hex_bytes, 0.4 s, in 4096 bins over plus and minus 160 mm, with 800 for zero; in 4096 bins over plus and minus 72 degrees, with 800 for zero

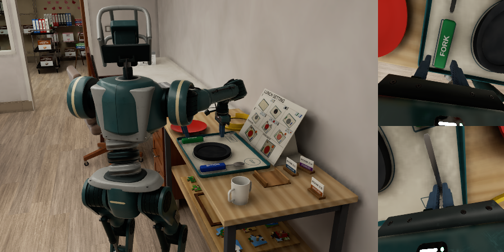R 174 733 1814, 0 100 1, -27 -1 96, 9. L -27 702 1758, 24 97 8, 27 1 -96, 46. Base. Camera 1562, 0 35 94, 100 1 0

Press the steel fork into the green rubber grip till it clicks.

8427EE84A7FF80080EFFF7FB81998F7F880D7FE955800800800
